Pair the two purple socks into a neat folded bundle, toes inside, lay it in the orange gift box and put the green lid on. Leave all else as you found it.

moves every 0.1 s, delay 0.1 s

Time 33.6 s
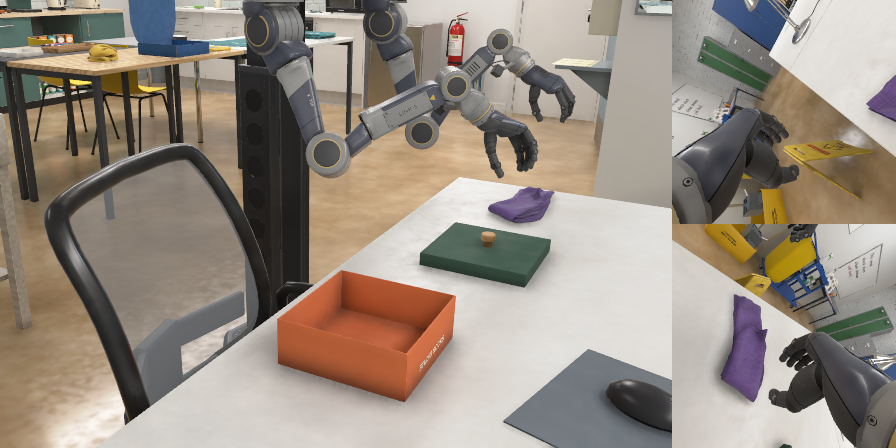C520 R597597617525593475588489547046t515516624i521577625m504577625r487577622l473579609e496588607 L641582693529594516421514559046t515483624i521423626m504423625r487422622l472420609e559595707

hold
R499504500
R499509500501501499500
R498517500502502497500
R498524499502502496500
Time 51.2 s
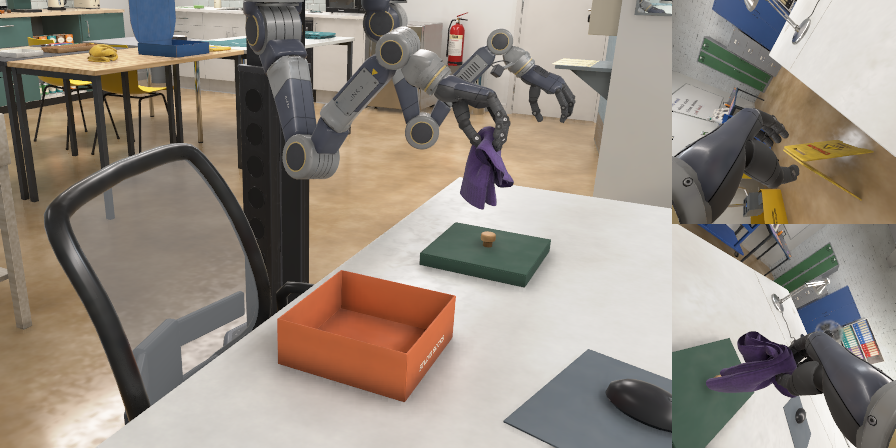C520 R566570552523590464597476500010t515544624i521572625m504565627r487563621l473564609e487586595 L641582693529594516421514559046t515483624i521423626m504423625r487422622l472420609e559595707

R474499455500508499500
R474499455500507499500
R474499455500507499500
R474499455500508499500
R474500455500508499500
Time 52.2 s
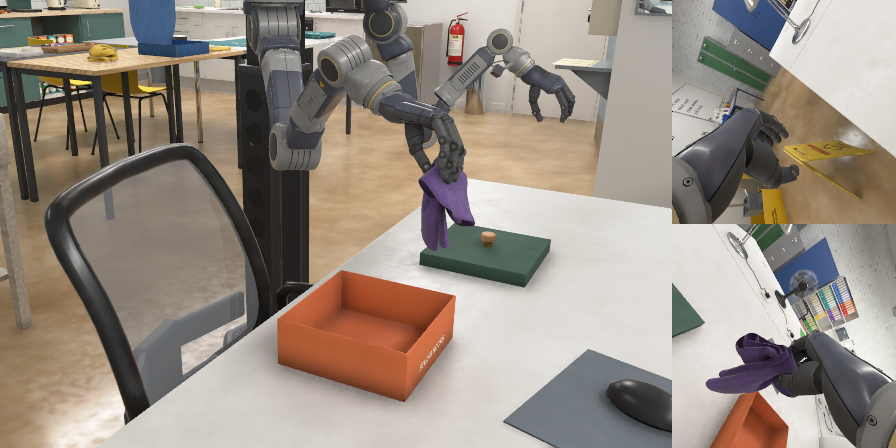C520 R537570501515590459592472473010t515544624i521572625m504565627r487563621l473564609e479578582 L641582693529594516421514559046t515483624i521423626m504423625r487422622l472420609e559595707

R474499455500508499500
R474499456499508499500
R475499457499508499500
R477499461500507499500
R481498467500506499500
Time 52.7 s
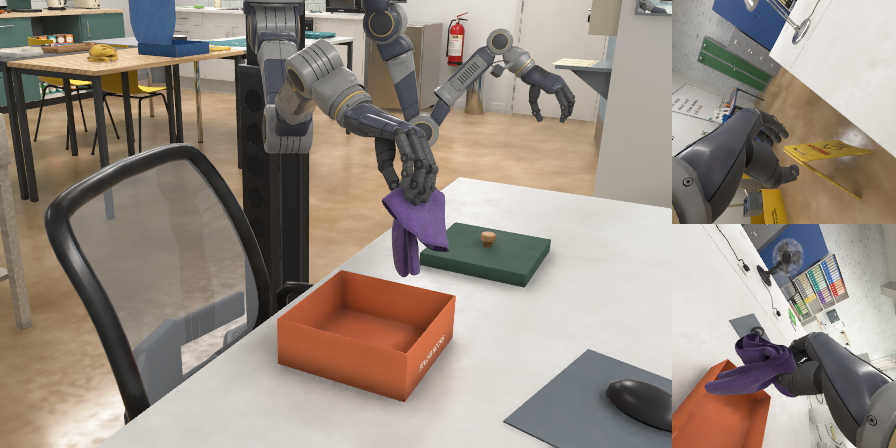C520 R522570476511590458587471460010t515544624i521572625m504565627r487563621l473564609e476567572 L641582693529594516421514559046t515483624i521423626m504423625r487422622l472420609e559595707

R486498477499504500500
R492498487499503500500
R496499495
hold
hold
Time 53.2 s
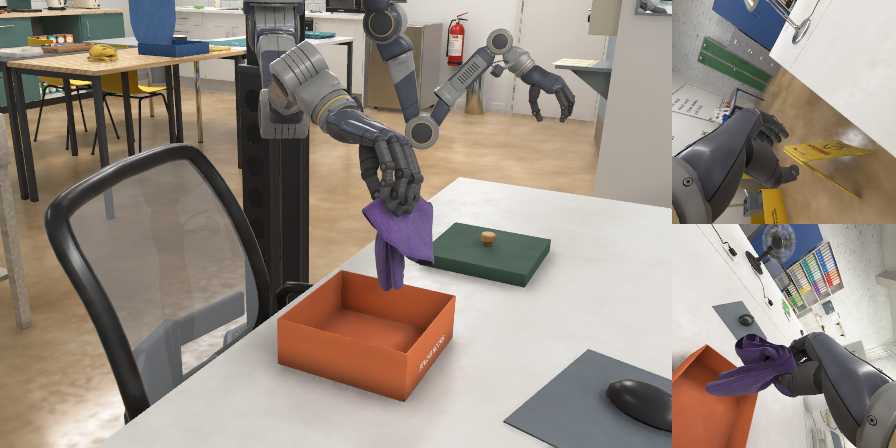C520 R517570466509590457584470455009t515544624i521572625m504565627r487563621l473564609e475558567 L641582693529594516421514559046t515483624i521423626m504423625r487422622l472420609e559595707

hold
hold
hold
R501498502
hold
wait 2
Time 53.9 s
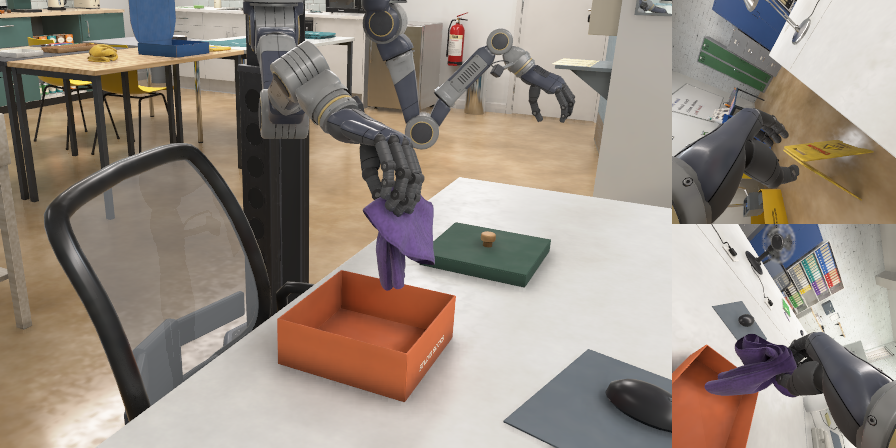C520 R517570466509590457584470455009t515544624i521572625m504565627r487563621l473564609e475559568 L641582693529594516421514559046t515483624i521423626m504423625r487422622l472420609e559595707

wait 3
R499505501
R497514500
R495525499
R494531498
R497532497499500499500
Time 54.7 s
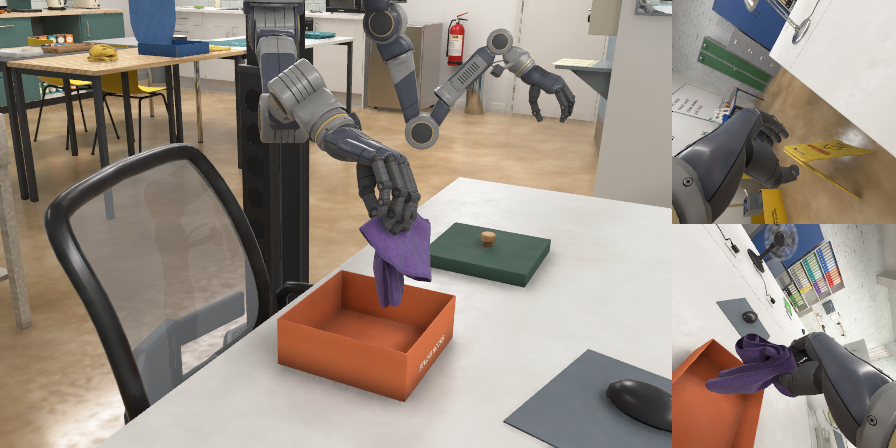C520 R516578466509590457584470455009t515544624i521572625m504565627r487563621l473564609e475561569 L641582693529594516421514559046t515483624i521423626m504423625r487422622l472420609e559595707

R502528496498500498500
R509524495498500497500
R512519495498500497500
R509519497499500498500
R503521500
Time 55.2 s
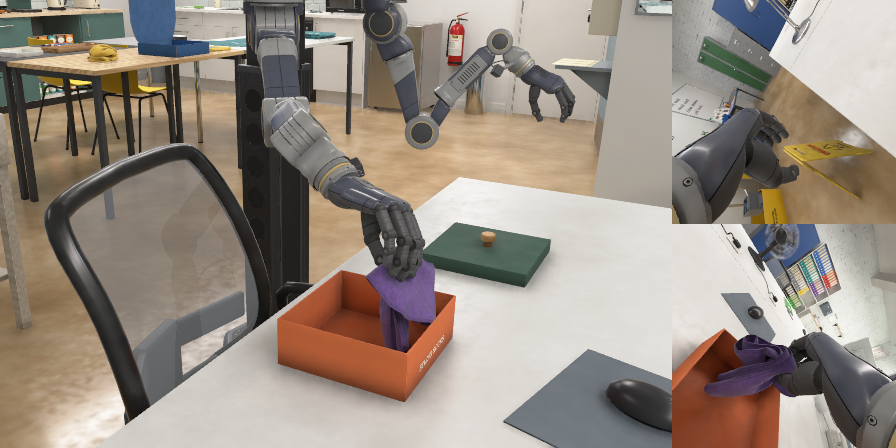C520 R519593462512588455583466456009t515544624i521572625m504565627r487563621l473564609e476563570 L641582693529594516421514559046t515483624i521423626m504423625r487422622l472420609e559595707

R496521504500500501500
R489520507501500503500
R483517509502500505500
R481515511503500506500
R482514510504500507500
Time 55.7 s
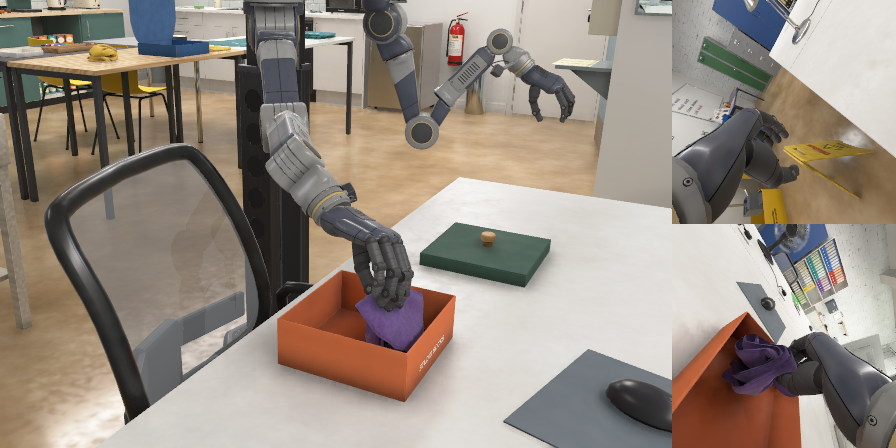C520 R514604465508590457585471456009t515544624i521572625m504565627r487563621l473564609e475566572 L641582693529594516421514559046t515483624i521423626m504423625r487422622l472420609e559595707

R484515510504500507500
R486515508503500507500
R489515507503500506500
R492511505503501505500
R494508504502501504500m500490496
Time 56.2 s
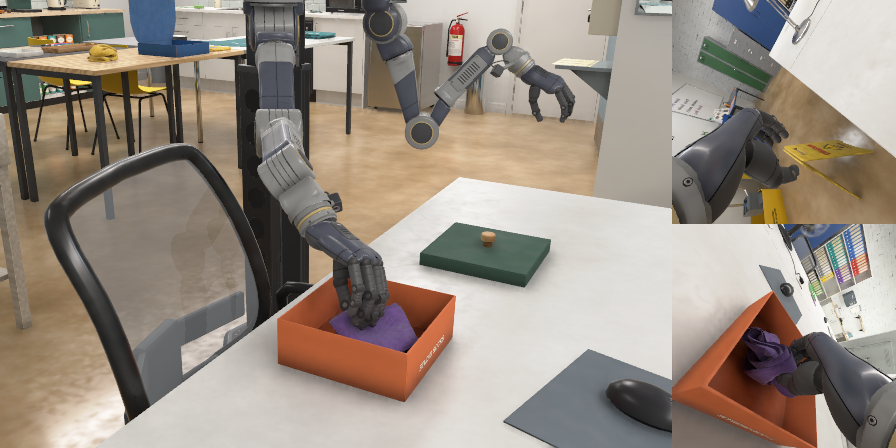C520 R506613469497593463588485454009t515544624i521572625m504565627r487563621l473564609e472569573 L641582693529594516421514559046t515483624i521423626m504423625r487422622l472420609e559595707

Ri500497500
hold
hold
hold
Rr500499500
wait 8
Rt501512495
R500498501t501503498i500499500m501496498r500504500l500504501
Rt500486500i500502500m501505498r500510501l499510501
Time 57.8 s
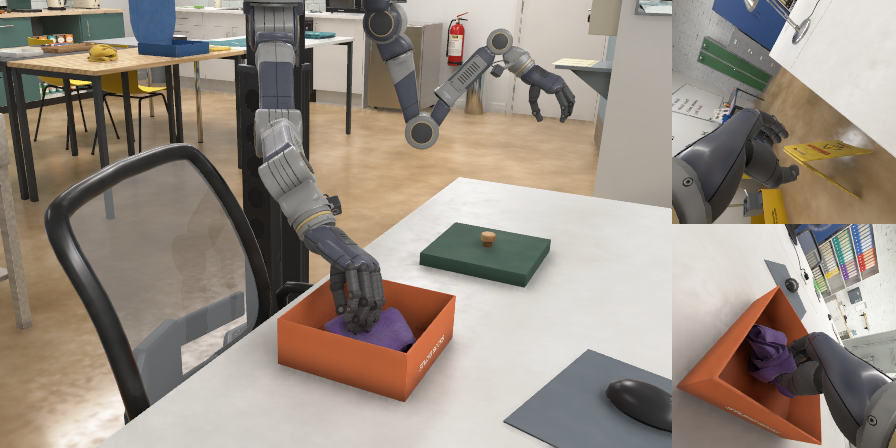C520 R505615470494593464588488454010t515544624i521572625m503564627r487562621l473564609e472569573 L641582693529594516421514559046t515483624i521423626m504423625r487422622l472420609e559595707

Rt500475500i500504500m500512498r500514500l500512500
R500497501t499475501i500505501m500512499r500511500l500510499
R500493501t499482500m500509500l500506499
R501483501t500494500i500501500m500503500l500503500
R502473500
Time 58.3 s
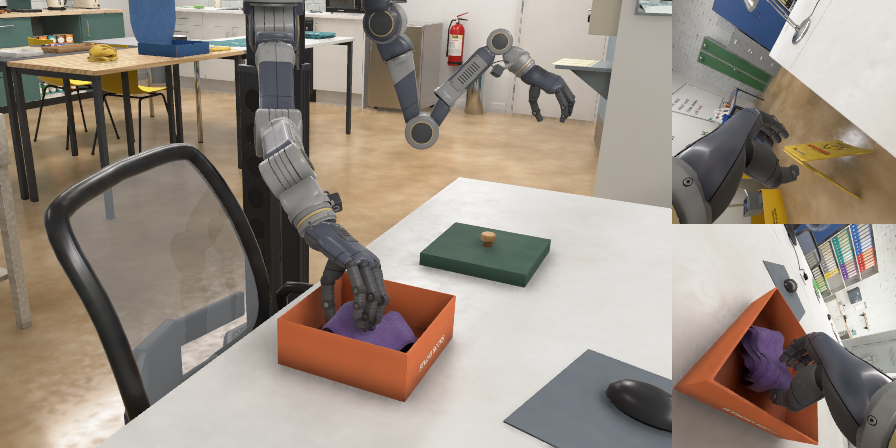C520 R505613470494593464588488453047t515516624i521577626m504577625r487577622l472578609e472569573 L641582693529594516421514559046t515483624i521423626m504423625r487422622l472420609e559595707

R502466499m500499500
R504464501t500501500
R507467505500501499500e499496497
R511473512501502498500
R517484523502504498500
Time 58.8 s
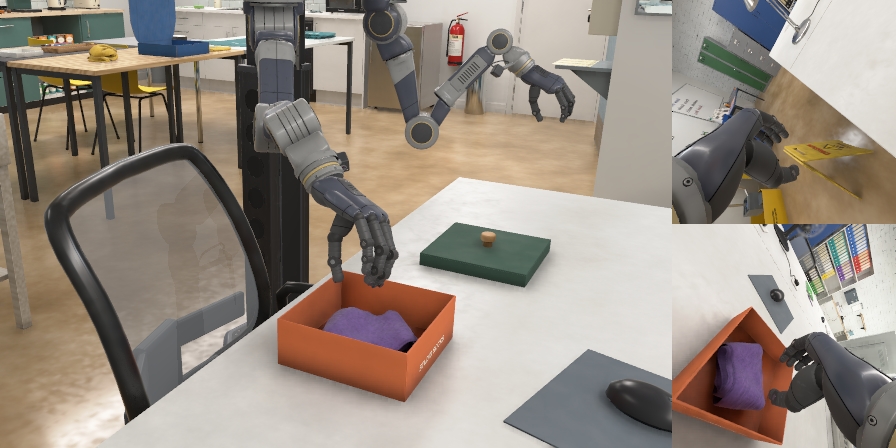C520 R508595470495593464587487452045t515517624i521577625m504577625r487577622l472579609e472566572 L641582693529594516421514559046t515483624i521423626m504423625r487422622l472420609e559595707

R525493534502507497500
R529499540502508496500
R531501543503508495500
R531501543503509495500
R531501543503509496500
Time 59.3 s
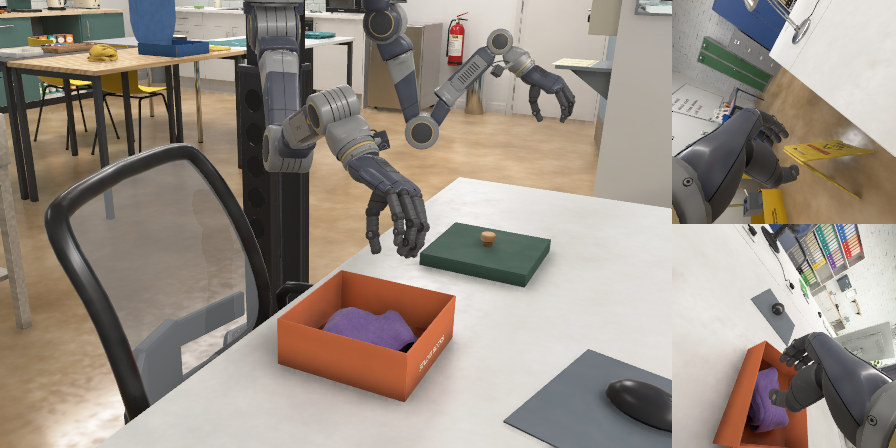C520 R523593490497595469579483441045t515517624i521577625m504577625r487577622l472579609e476579582 L641582693529594516421514559046t515483624i521423626m504423625r487422622l472420609e559595707

R531501543502508496500
R530502543502508496500
R530502542503509496500
R530502542503509495500
R531502543503509495500
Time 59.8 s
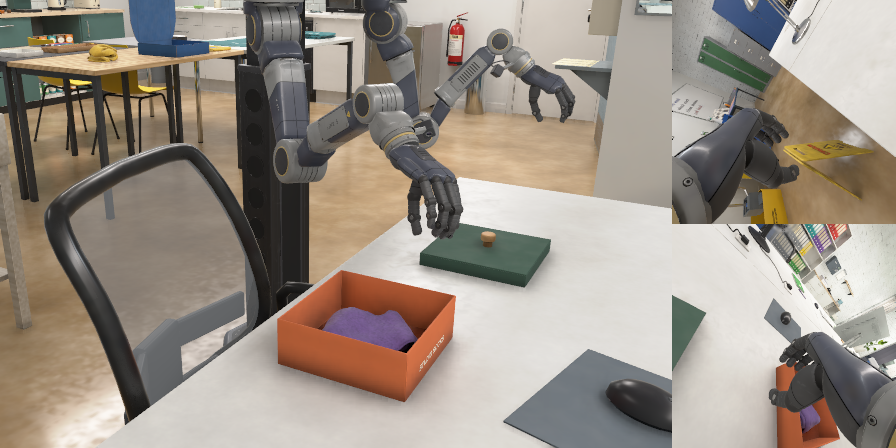C520 R541594513500596473566480427045t515517624i521577625m504577625r487577622l472579609e481588596 L641582693529594516421514559046t515483624i521423626m504423625r487422622l472420609e559595707

R531502543503508496500
R530501542503508496500
R530501542503509495500
R530502543503509495500
R530502542502509496500
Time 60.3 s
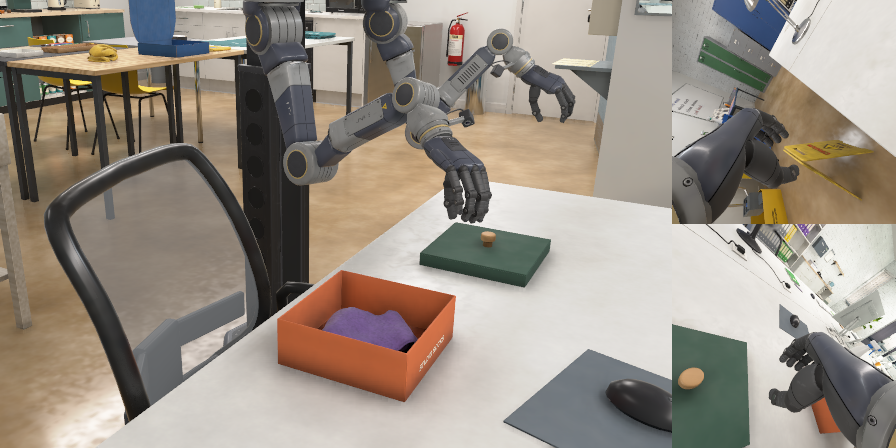C520 R558595537504597478551479417045t515517624i521577625m504577625r487577622l472579609e487592606 L641582693529594516421514559046t515483624i521423626m504423625r487422622l472420609e559595707

R529502540502508496500
R527502538503507496500
R519501529502506497500
R512500518501504498500
R505500508
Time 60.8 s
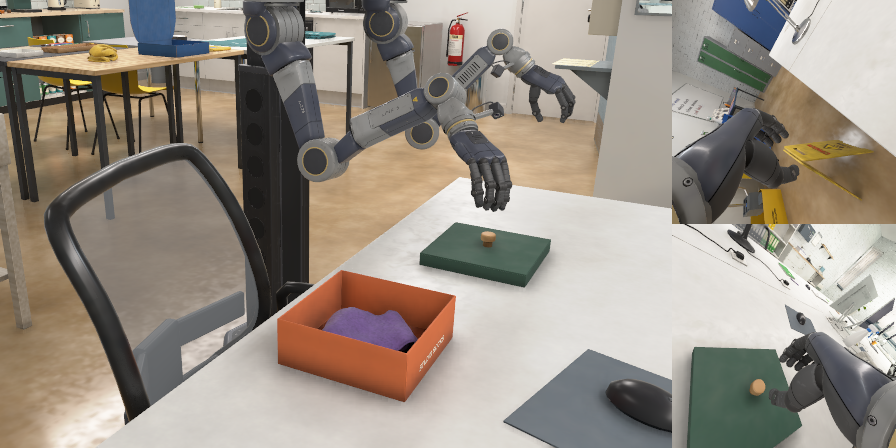C520 R573597556508598480538479410045t515517624i521577625m504577625r487577622l472579609e493592612 L641582693529594516421514559046t515483624i521423626m504423625r487422622l472420609e559595707

hold
hold
R499499500
hold
R498499499
R498500499
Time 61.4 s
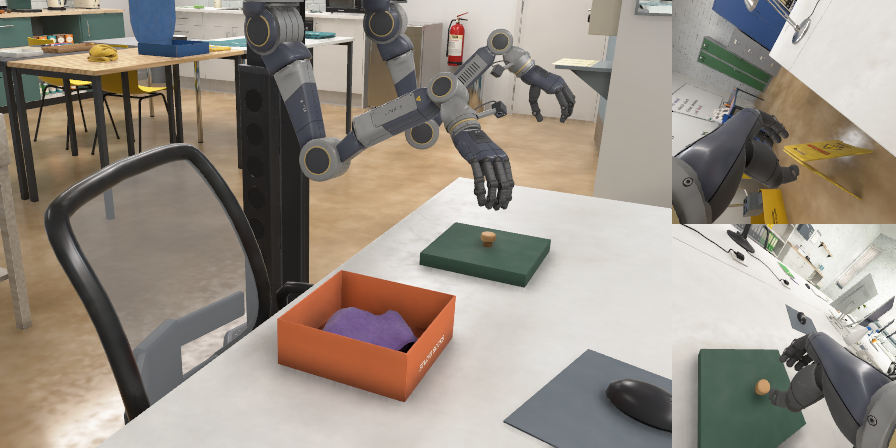C520 R574597557508598480537479410045t515517624i521577625m504577625r487577622l472579609e494591612 L641582693529594516421514559046t515483624i521423626m504423625r487422622l472420609e559595707

hold
hold
hold
R499503500
R499508500
R499516500
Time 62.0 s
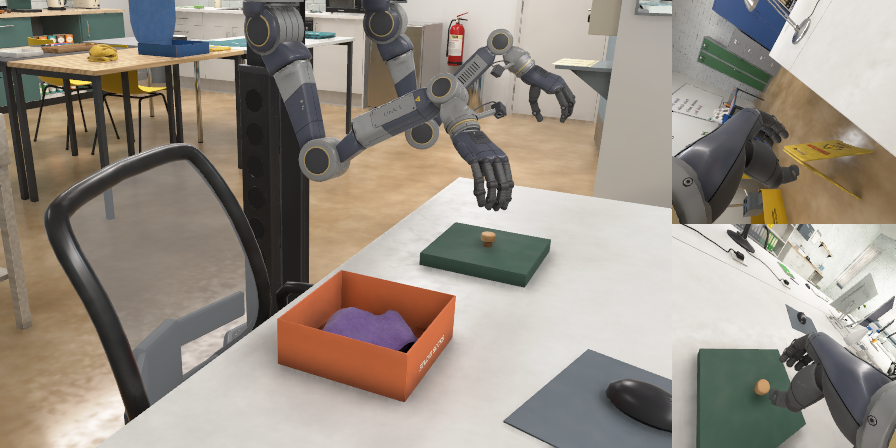C520 R573597557508598481537479410045t515517624i521577625m504577625r487577622l472579609e494592612 L641582693529594516421514559046t515483624i521423626m504423625r487422622l472420609e559595707

R499522500
R499524500
R499524500
R499519500500501500500
R498514500
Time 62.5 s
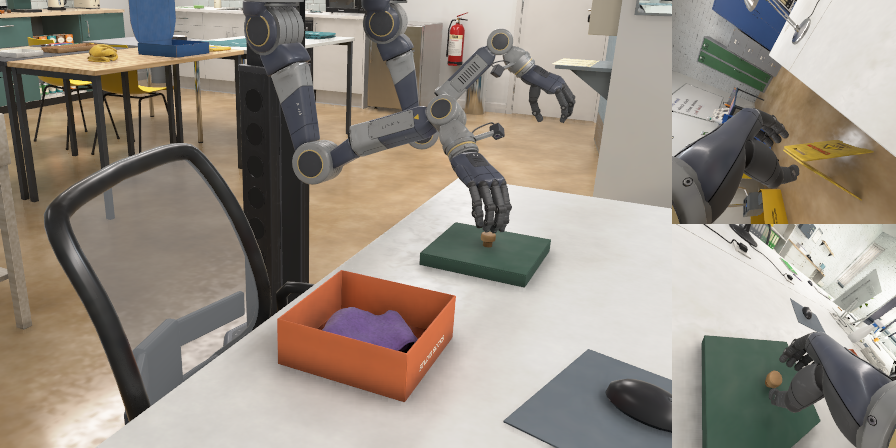C520 R573609557508598481537479410045t515517624i521577625m504577625r487577622l472579609e490594615 L641582693529594516421514559046t515483624i521423626m504423625r487422622l472420609e559595707

R499508500500500500500
R499504500
hold
R499500500
hold
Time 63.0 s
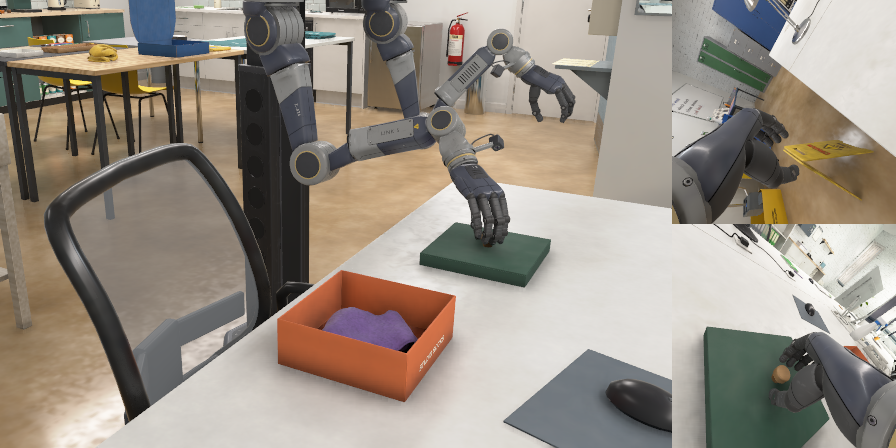C520 R573613556508598481537479409045t515517624i521577625m504577625r487577622l472579609e489595616 L641582693529594516421514559046t515483624i521423626m504423625r487422622l472420609e559595707

hold
Rt500505500i500495500m500495500r500495500l500496500
hold
R500499499t500505500m500495500r500495500l500496500
Rt500504500i500495500m500495500r500495500l500496500
R499500501t500504500m500495500r500495500l500495500
Rt500504500i500496500m500495500r500495500l500495500
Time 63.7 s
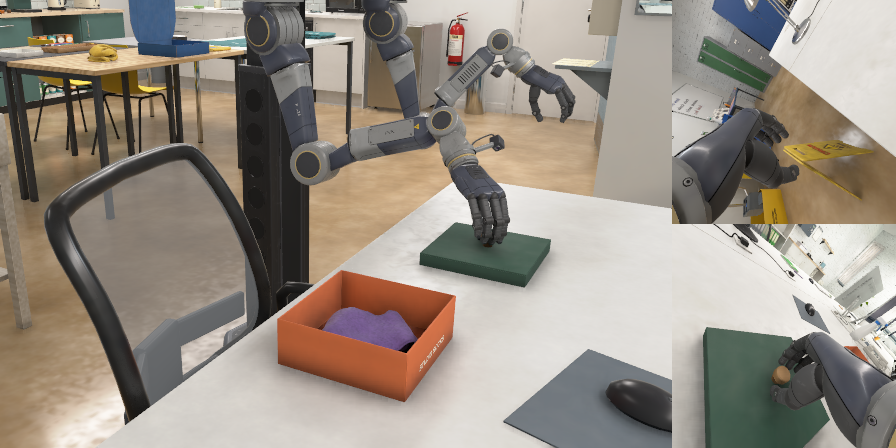C520 R574613556507598481537479409034t515522624i521571625m504571625r487571622l472574609e489594615 L641582693529594516421514559046t515483624i521423626m504423625r487422622l472420609e559595707

R498500501t500504500i500495500m500495500r500495500l500495500
Rt500504500m500495500r500495500l500495500
R499501500t500504500i500495500m500495500r500495500l500494500
Rt500501500i500499500m500499500r500495500l500494500
Rt500508498i500497499m500499499
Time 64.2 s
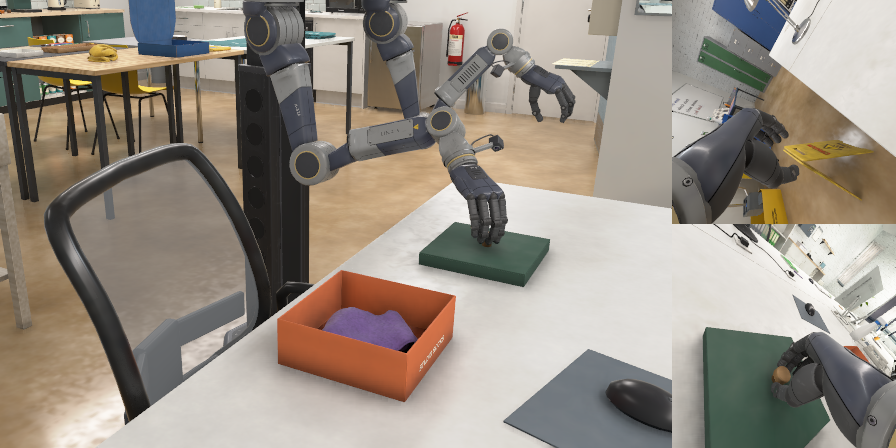C520 R573614556508598480537479409023t515526625i521565626m504564626r487563622l472566609e489595616 L641582693529594516421514559046t515483624i521423626m504423625r487422622l472420609e559595707

R499501501t501514496i500494498m500498498
Rt501517495i500492497m500496498
hold
R499500500t501513497m500495499r500499500l501499500
Rt501510498i499493499
R499499500
R499497500
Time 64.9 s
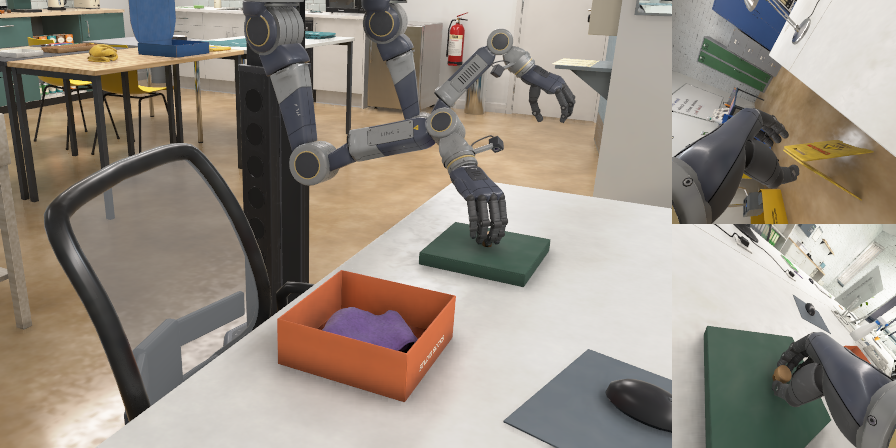C520 R573614557508598480537479409020t515529624i521565625m504564625r487559622l473561609e489595616 L641582693529594516421514559046t515483624i521423626m504423625r487422622l472420609e559595707

R499493500i500493498m501496499e501498494
R499487500
R498481499
R498475497
R495472492t500513496
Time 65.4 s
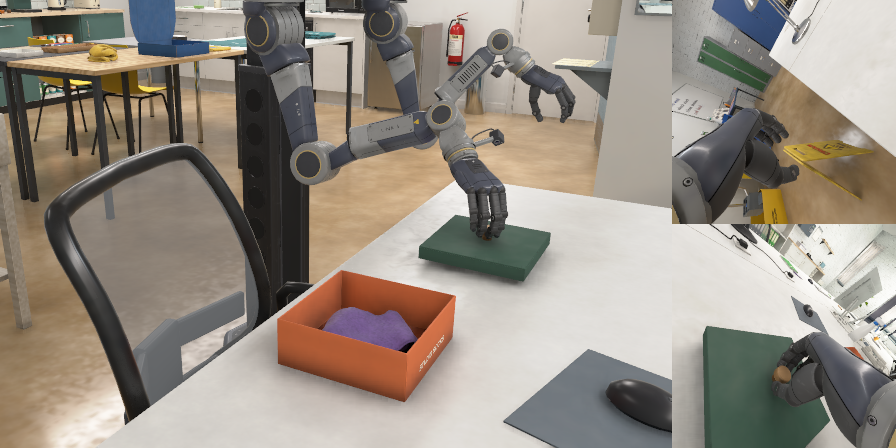C520 R573609556508598481537479409021t516528624i521564625m504564626r487559622l473561609e489594614 L641582693529594516421514559046t515483624i521423626m504423625r487422622l472420609e559595707

R492471486t501515496i499492498m500495498
R488470480t501516495i499491497
R485470475
R483474471
R482478469
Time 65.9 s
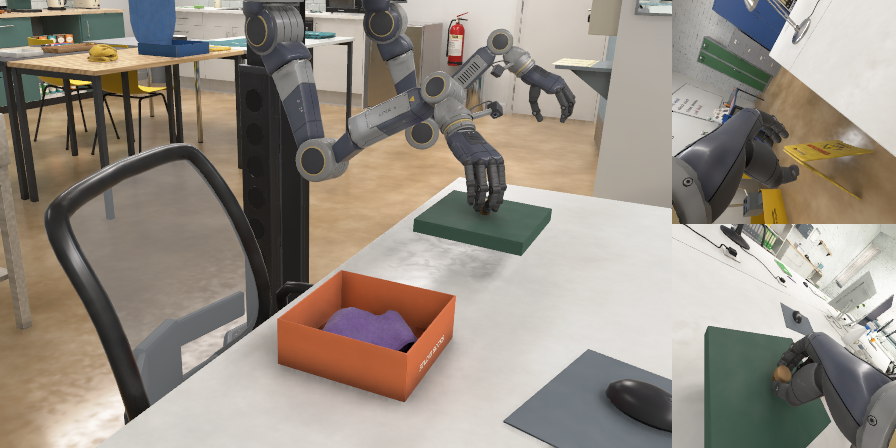C520 R568594547507598481537479409020t516529624i521565625m504564625r487559622l473561609e493590608 L641582693529594516421514559046t515483624i521423626m504423625r487422622l472420609e559595707

R480485466
R479491464500499500500
R478495462
R478498461
R478499461
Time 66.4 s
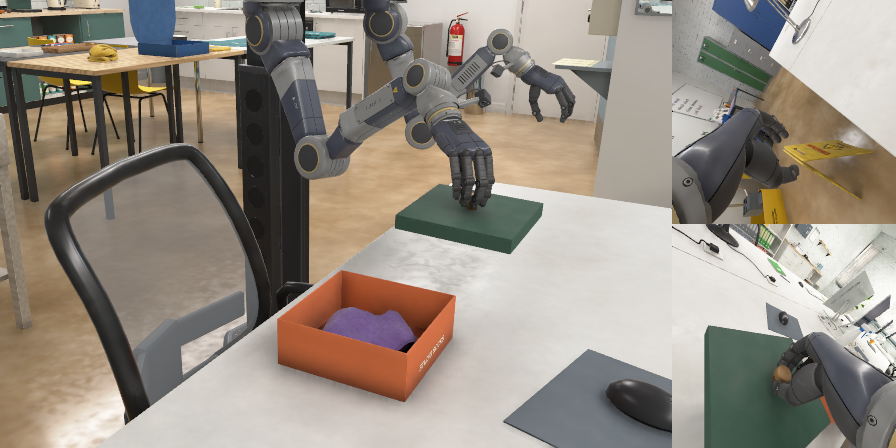C520 R558587528507598481538480410020t516529624i521565625m504564625r487559622l473561609e492587600 L641582693529594516421514559046t515483624i521423626m504423625r487422622l472420609e559595707

R478499462
R478499462
R477499462
R478499462
R478499462499499499500
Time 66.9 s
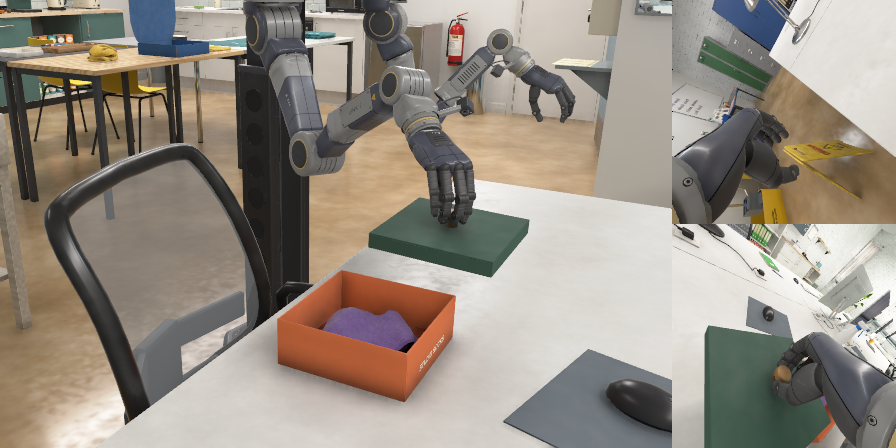C520 R545587506507598481538480410020t516529624i521565625m504564625r487559622l473561609e490583592 L641582693529594516421514559046t515483624i521423626m504423625r487422622l472420609e559595707

R480499466
R483498472500500500500
R488498481
R493498488
R497498495
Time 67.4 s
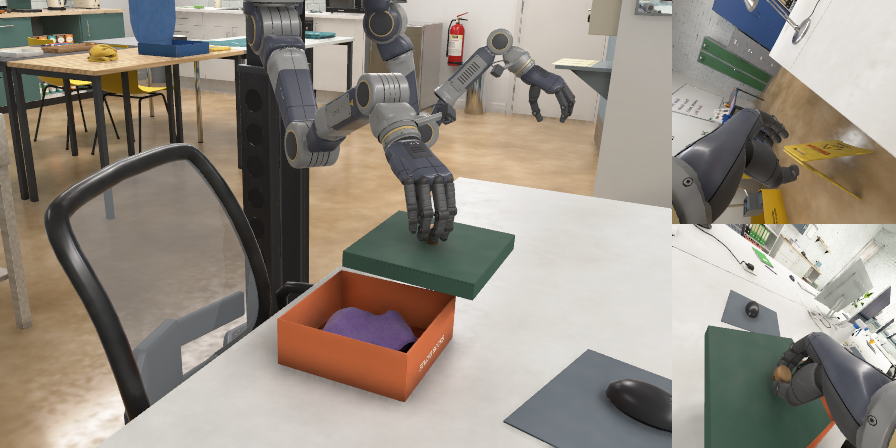C520 R536587489508598482538480410020t516529624i521565625m504564625r487559622l473561609e488576583 L641582693529594516421514559046t515483624i521423626m504423625r487422622l472420609e559595707

hold
hold
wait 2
R500499502
hold
Rt500515495m500494497
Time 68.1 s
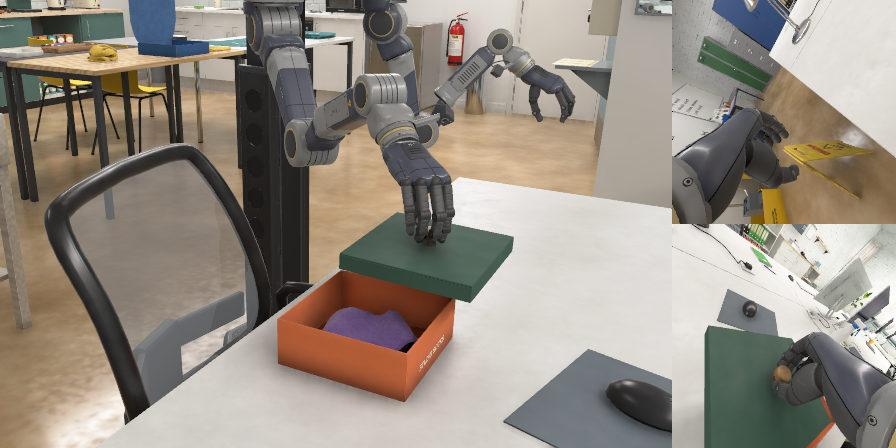C520 R535587488508598481538480410020t516529624i521565625m504564625r487559622l473561609e487576583 L641582693529594516421514559046t515483624i521423626m504423625r487422622l472420609e559595707

hold
hold
R494500497500499499500
R487500491
R479500484500500498500
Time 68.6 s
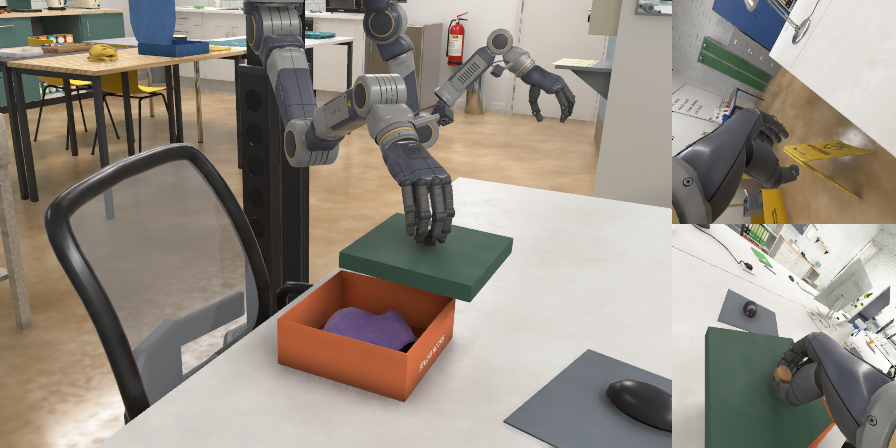C520 R534587487509598481539479410020t515529624i521564625m503563625r487559622l473561609e487576583 L641582693529594516421514559046t515483624i521423626m504423625r487422622l472420609e559595707

R474500480500500496500
R472501479500499496500
R472501479499499497500
R472501480499499497500
R473500480500499497500
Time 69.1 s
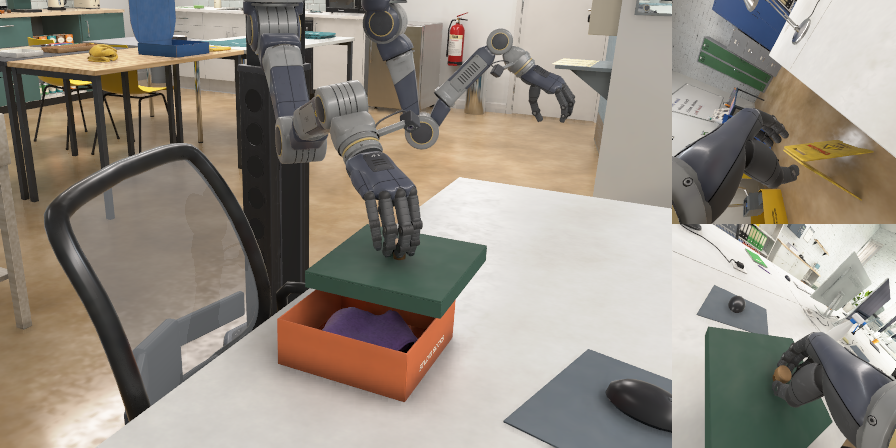C520 R521588476514597482539477411020t515529624i521564625m503563625r487559622l473561609e482572578 L641582693529594516421514559046t515483624i521423626m504423625r487422622l472420609e559595707

R475502482500500497500
R479504485499500497500
R488508491
R496510497
R500511501500500500500
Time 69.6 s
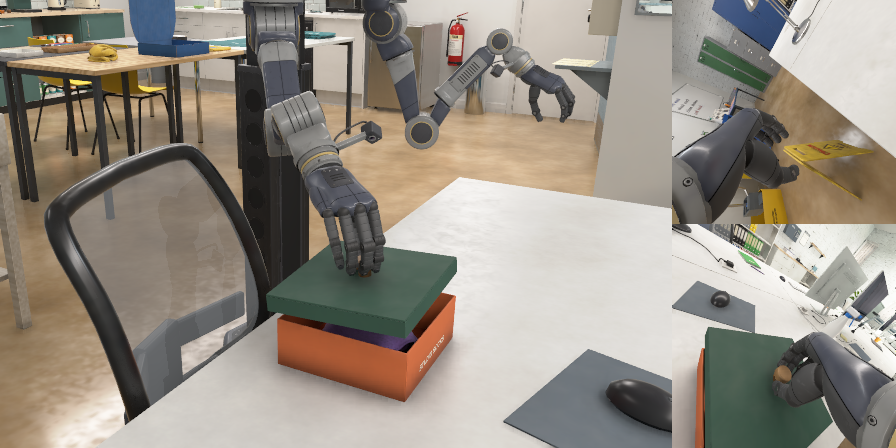C520 R510591467519596481539475411020t515529624i521564625m503564625r487559622l473561609e477568573 L641582693529594516421514559046t515483624i521423626m504423625r487422622l472420609e559595707

R502510503
R505505504
R507501504
R507500503499500501500
R506502503499500503500
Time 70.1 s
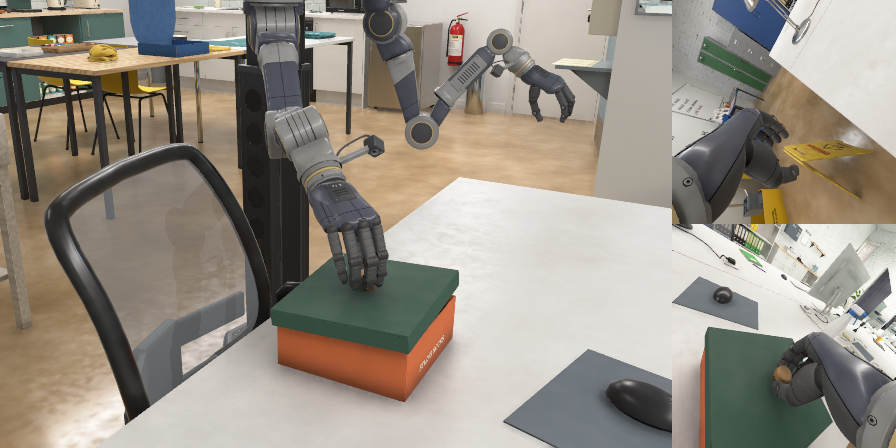C520 R511596468519596482539475411020t515529624i521564625m503564625r487559622l473561609e477569574 L641582693529594516421514559046t515483624i521423626m504423625r487422622l472420609e559595707

R504504503499500504500
R502506502498500504500
R501509502498500504500
R500510502499500504500t500514496i500490497m501494498
R499508501499500503500
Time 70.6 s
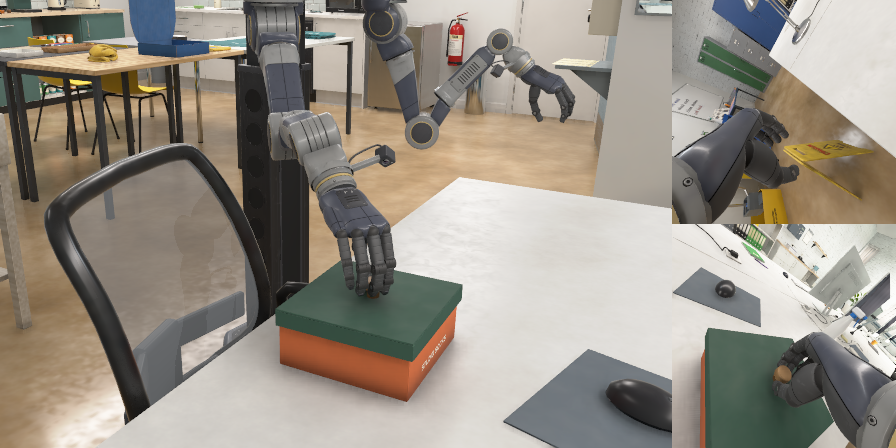C520 R513600468512597479540476412020t515529624i521564625m503564625r487559622l473561609e479571576 L641582693529594516421514559046t515483624i521423626m504423625r487422622l472420609e559595707

R498505501
R499502501
hold
hold
Rt500511497i499493498m500495498
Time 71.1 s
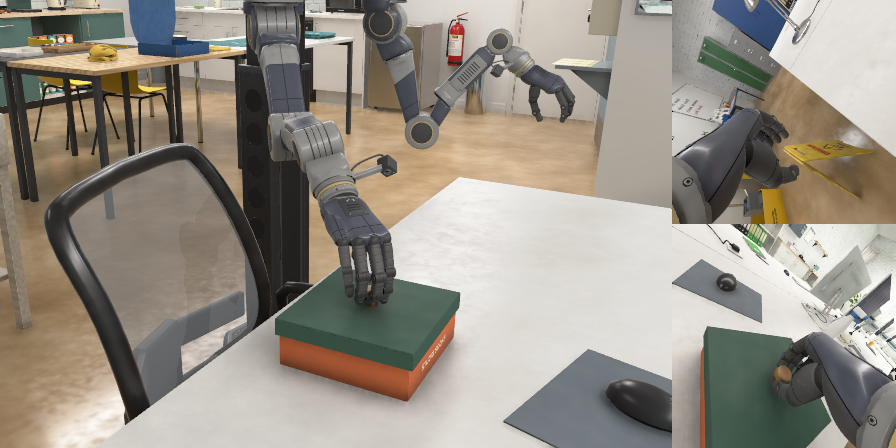C520 R513602468510597478541476412020t515529624i521564625m504564625r487559622l473561609e479571576 L641582693529594516421514559046t515483624i521423626m504423625r487422622l472420609e559595707

Rt500504499i500498499m500498499
Rt500499500i500501500m500501500r500501500l500501500
Rt500498500i500502500m500502500r500503500l500503500
Rt500496500i500503500m500503500r500504500l500504500
Rt500495500i500504500m500504500r500505500l500505500
R499499501t500485501i500511500m500512500r500513500l500513501
Rt500479501i500513500m500514500r500518500l499516500
R499496501t500478500l500515499
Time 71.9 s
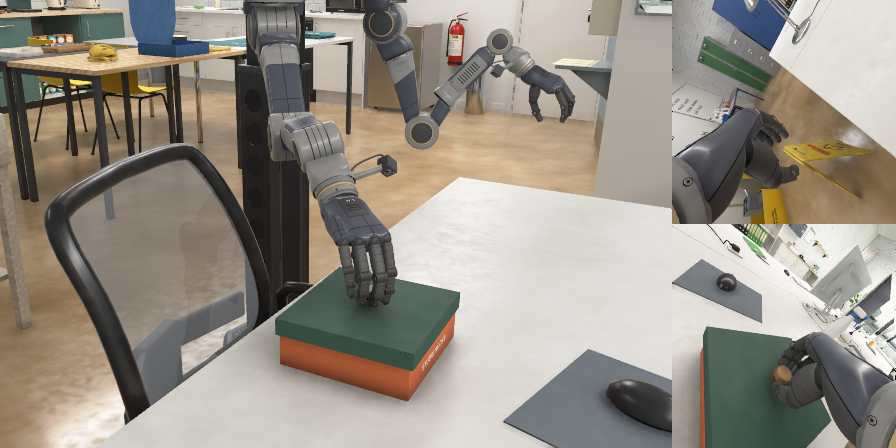C520 R513602468510597478541476412030t515526623i521571625m504571625r487566622l473569610e479571576 L641582693529594516421514559046t515483624i521423626m504423625r487422622l472420609e559595707

R500493502t500481500r500510500l500509499
R500484501t500487499r500504500
R500475502t500499500i500501500
R498471507t500507501
R497472514t500509501
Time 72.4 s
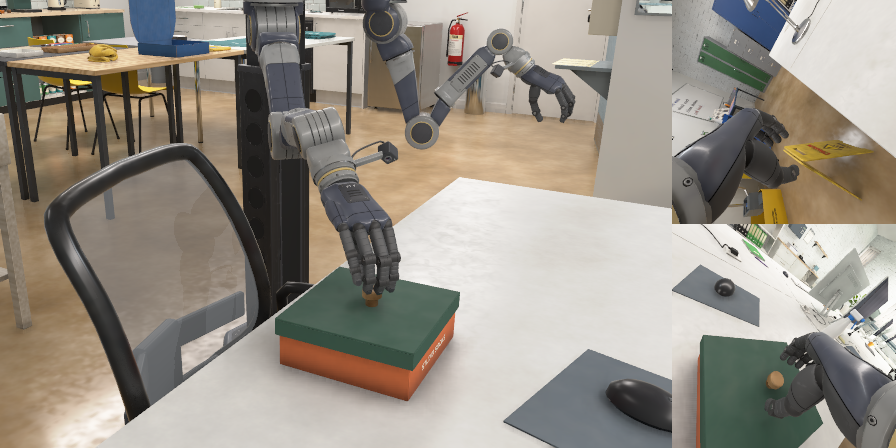C520 R513596468510597478541476412064t515502624i521581625m504581625r487582622l472584609e479570575 L641582693529594516421514559046t515483624i521423626m504423625r487422622l472420609e559595707

R496473524e496510507
R496473533e495515511
R495473537
R494474538
R494475537
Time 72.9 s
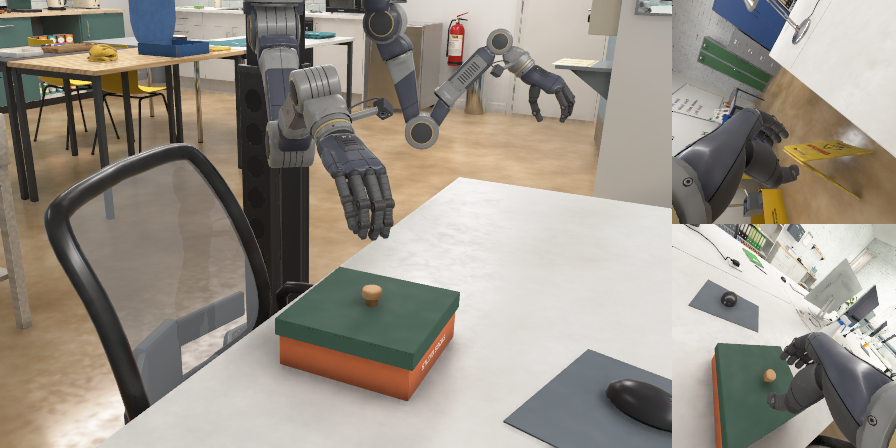C520 R511581482510597478541476412056t515511625i521582625m504581625r487582622l472584609e477576580 L641582693529594516421514559046t515483624i521423626m504423625r487422622l472420609e559595707

R494477534
R496483526
R498489516
R499494508
hold
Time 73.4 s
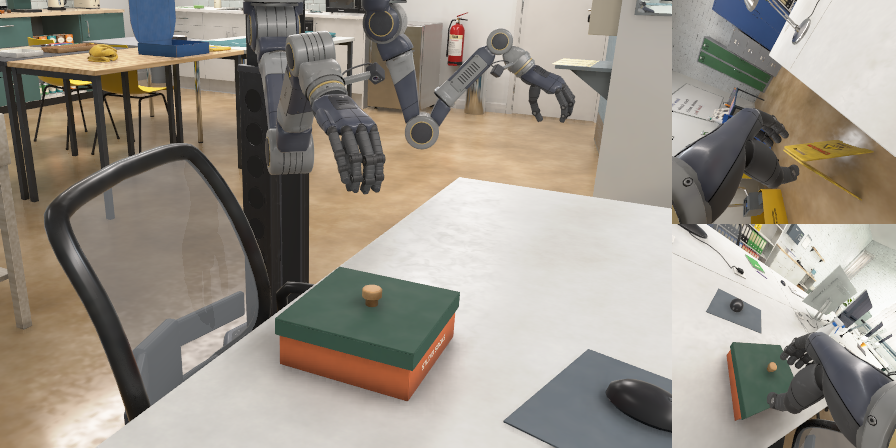C520 R509570497510597478541476412056t515511625i521582625m504581625r487582622l472584609e477580584 L641582693529594516421514559046t515483624i521423626m504423625r487422622l472420609e559595707

hold
hold
hold
hold
hold
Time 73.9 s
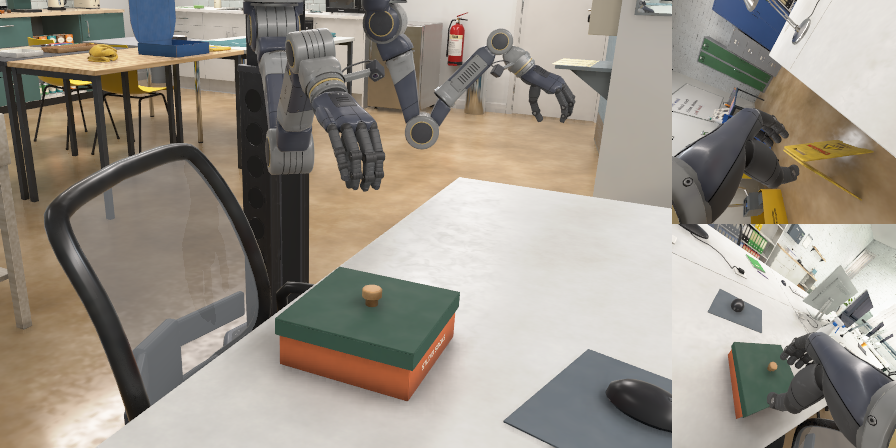C520 R509570498510597478541476412056t515511625i521582625m504581625r487582622l472584609e477580584 L641582693529594516421514559046t515483624i521423626m504423625r487422622l472420609e559595707

hold
hold
hold
hold
hold
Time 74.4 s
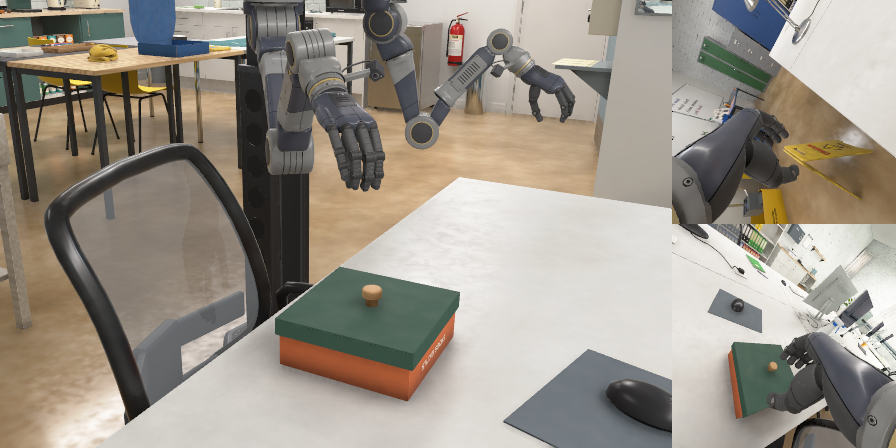C520 R509570498510597478541476412056t515511625i521582625m504581625r487582622l472584609e477580584 L641582693529594516421514559046t515483624i521423626m504423625r487422622l472420609e559595707

done
